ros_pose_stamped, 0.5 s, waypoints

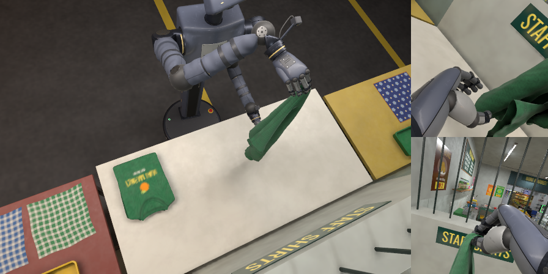R 551 141 901, 50 50 -71, 82 0 57, 0, tips 16 36 125, 22 50 125, 6 49 126, -12 47 122, -28 49 109. L 511 240 195, 86 -49 -15, -50 -87 0, 49, tips 15 -15 124, 21 -78 126, 4 -79 126, -13 -80 121, -27 -81 109. Base. Camera 865 -364 1584, -31 19 -93, 27 96 11
right_pose: {position: {x: 0.5512, y: 0.1410, z: 0.9013}, orientation: {x: 0.598, y: 0.706, z: 0.379, w: 0.030}}
right_gripper: {position: 0.0000}
right_thumb: {thumb_x: 0.0160, thumb_y: 0.0362, thumb_z: 0.1253}
right_index: {index_x: 0.0218, index_y: 0.0498, index_z: 0.1255}
right_middle: {middle_x: 0.0064, middle_y: 0.0492, middle_z: 0.1262}
right_ring: {ring_x: -0.0123, ring_y: 0.0471, ring_z: 0.1218}
right_little: {little_x: -0.0275, little_y: 0.0490, little_z: 0.1090}
left_pose: {position: {x: 0.5109, y: 0.2398, z: 0.1947}, orientation: {x: 0.732, y: -0.196, z: 0.630, w: 0.169}}
left_gripper: {position: 0.0490}
left_thumb: {thumb_x: 0.0152, thumb_y: -0.0146, thumb_z: 0.1244}
left_index: {index_x: 0.0208, index_y: -0.0784, index_z: 0.1256}
left_middle: {middle_x: 0.0043, middle_y: -0.0788, middle_z: 0.1256}
left_ring: {ring_x: -0.0127, ring_y: -0.0797, ring_z: 0.1215}
left_little: {little_x: -0.0269, little_y: -0.0809, little_z: 0.1093}
base: {forward: 0.0000, left: 0.0000, turn_left: 0.000}

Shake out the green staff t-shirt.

right_pose: {position: {x: 0.5503, y: 0.1397, z: 0.9009}, orientation: {x: 0.598, y: 0.705, z: 0.380, w: 0.030}}
right_thumb: {thumb_x: 0.0201, thumb_y: 0.0751, thumb_z: 0.1056}
right_index: {index_x: 0.0182, index_y: 0.0286, index_z: 0.1145}
right_middle: {middle_x: 0.0048, middle_y: 0.0369, middle_z: 0.1193}
left_pose: {position: {x: 0.5175, y: 0.2338, z: 0.1927}, orientation: {x: 0.732, y: -0.200, z: 0.628, w: 0.171}}
left_gripper: {position: 0.0491}
left_thumb: {thumb_x: 0.0154, thumb_y: -0.0145, thumb_z: 0.1244}
left_index: {index_x: 0.0208, index_y: -0.0785, index_z: 0.1255}
left_middle: {middle_x: 0.0043, middle_y: -0.0786, middle_z: 0.1256}
left_ring: {ring_x: -0.0127, ring_y: -0.0791, ring_z: 0.1214}
left_little: {little_x: -0.0270, little_y: -0.0809, little_z: 0.1093}
